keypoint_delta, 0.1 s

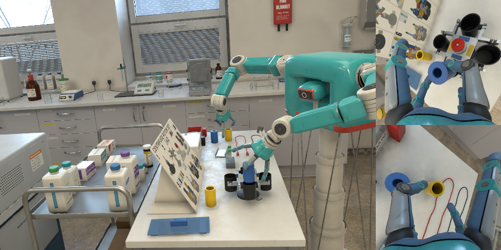R 180 569 1941, 22 79 58, 93 0 -36, 58, tips 0 -36 123, 96 0 109, 0 35 123, -95 0 110. L 185 514 1197, -53 76 38, 58 -1 82, 36, tips 0 25 123, 75 0 122, 0 -24 123, -76 0 122. Base. Camera 679, -2 28 96, 100 8 0

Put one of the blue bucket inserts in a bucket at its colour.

R500500500504500499496501502i500500500m500500500r498500498 L500503499492502487509501512t500484493i500500500m500523489r500500500 B500500500
